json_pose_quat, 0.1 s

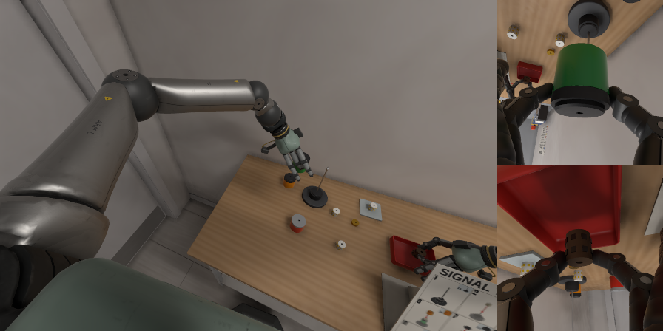R 534 -498 76, 17 55 -82, -96 29 -1, 21, tips 0 -21 145, 23 85 143, 0 18 146, -23 89 140. L 651 -8 283, 16 -55 -82, 96 27 1, 51, tips 0 36 145, 23 -78 145, 0 -33 146, -23 -77 145. Base. Camera 132 22 777, 64 21 -74, 31 -95 0
{"right": {"position": [0.534, -0.498, 0.076], "rotation": [0.242, -0.569, 0.766, 0.176], "gripper": 0.021, "thumb": [0.000, -0.021, 0.145], "index": [0.023, 0.085, 0.143], "middle": [0.000, 0.018, 0.146], "ring": [-0.023, 0.089, 0.140]}, "left": {"position": [0.651, -0.008, 0.283], "rotation": [0.242, 0.577, 0.759, -0.180], "gripper": 0.051, "thumb": [0.000, 0.036, 0.145], "index": [0.023, -0.078, 0.145], "middle": [0.000, -0.033, 0.146], "ring": [-0.023, -0.077, 0.145]}, "base": [0.000, 0.000, 0.000]}

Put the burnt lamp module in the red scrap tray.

{"right": {"position": [0.534, -0.498, 0.073], "rotation": [0.243, -0.567, 0.767, 0.176], "gripper": 0.006, "thumb": [0.000, -0.002, 0.137], "middle": [0.000, -0.009, 0.133], "ring": [-0.023, 0.090, 0.140]}, "left": {"position": [0.651, -0.009, 0.284], "gripper": 0.036, "thumb": [0.000, 0.016, 0.140], "index": [0.023, -0.077, 0.145], "middle": [0.000, -0.002, 0.137]}}
